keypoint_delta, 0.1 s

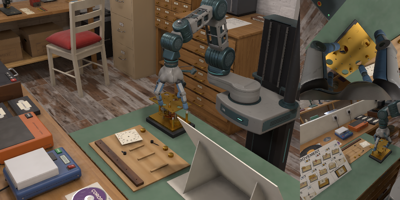R 83 768 1456, 0 100 -1, -78 -1 -63, 86, tips 0 -52 157, 97 0 156, 0 53 158, -97 0 156. Base. Camera 1725, 0 47 88, 100 1 0

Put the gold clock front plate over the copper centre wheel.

R500503500488501491511501509t500530491i500500500m500453483r500500500
